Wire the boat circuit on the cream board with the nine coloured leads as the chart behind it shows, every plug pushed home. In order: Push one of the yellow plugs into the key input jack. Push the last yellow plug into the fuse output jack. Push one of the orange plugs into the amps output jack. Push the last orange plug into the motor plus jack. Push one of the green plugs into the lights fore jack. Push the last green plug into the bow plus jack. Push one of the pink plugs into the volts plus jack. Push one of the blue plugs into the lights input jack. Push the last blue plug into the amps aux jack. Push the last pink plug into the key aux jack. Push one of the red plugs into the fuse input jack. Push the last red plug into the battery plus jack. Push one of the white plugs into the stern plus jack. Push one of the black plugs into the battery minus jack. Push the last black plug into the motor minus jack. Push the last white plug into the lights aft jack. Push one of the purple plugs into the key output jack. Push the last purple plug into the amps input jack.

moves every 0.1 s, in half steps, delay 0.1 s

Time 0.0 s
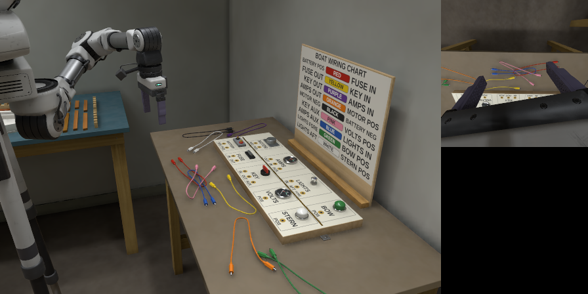C526 R448607522501600500448501585110e384565585

hold
B505499496
B516496484
B532492469
B546488455
B556486446
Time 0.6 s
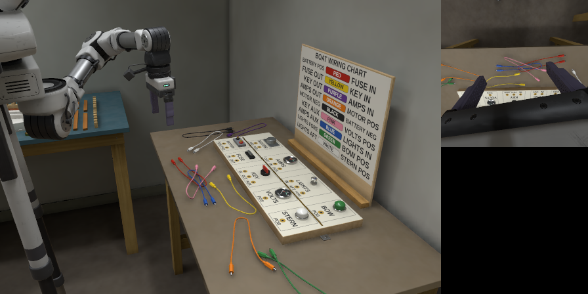C526 R458607517501600500453501588110e394565584

B558485444
B554486448
B544488457
B530492470
B513497486
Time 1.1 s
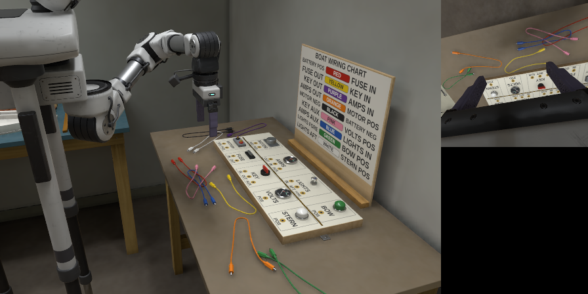C526 R490608499500600500469501595110e439565576

hold
hold
hold
hold
hold
